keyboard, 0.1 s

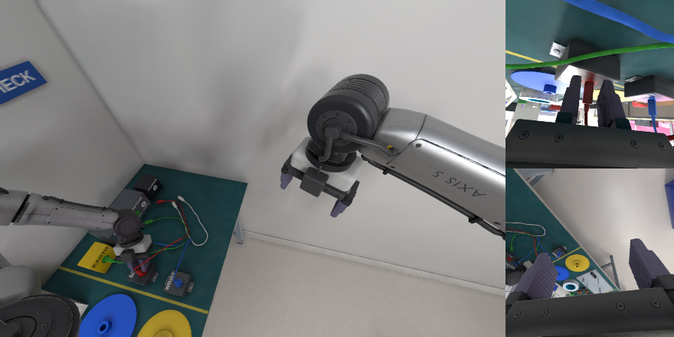R 114 297 191, 0 100 0, 82 0 -58, 94. L -391 694 147, 8 84 -54, 99 -1 13, 24. Base. Camera 750, 0 76 65, 100 0 0

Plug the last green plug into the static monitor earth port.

L> r1 w1
